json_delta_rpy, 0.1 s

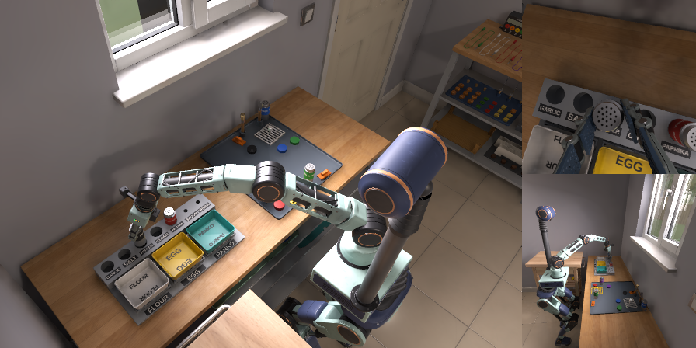R 634 463 129, 30 17 -94, 46 -89 -1, 41. Base. Camera -187 792 1364, 42 -50 -76, -74 -67 4

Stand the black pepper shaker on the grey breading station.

{"arm": {"position": {"x": 0.0, "y": 0.0, "z": -7.6}, "grip": 0.23}}
